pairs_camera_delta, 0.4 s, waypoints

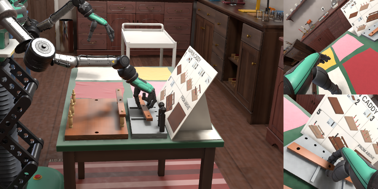R 11 49 1616, -3 94 34, 99 -1 11, 18, tips 14 28 124, 24 60 126, 6 61 125, -10 42 56, -22 41 51. L -212 -282 1957, -2 94 34, -99 2 -12, 96, tips 15 12 123, 21 -106 124, 4 -106 125, -13 -107 122, -28 -104 102. Base. Camera 1406, 3 -94 -34

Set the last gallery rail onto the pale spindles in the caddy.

R: position x=-8 y=-56 z=-21 grip=-15 thumb thumb_x=+4 thumb_y=+30 thumb_z=-11 index index_x=-3 index_y=-18 index_z=-7 middle middle_x=+0 middle_y=-14 middle_z=-7 ring ring_x=+0 ring_y=+0 ring_z=+0 little little_x=+0 little_y=+0 little_z=+0 | L: position x=+0 y=+0 z=+0 rotation rx=-0.1 ry=+0.0 rz=+0.0 | base forward=+0 left=+0 turn_left=+0.0
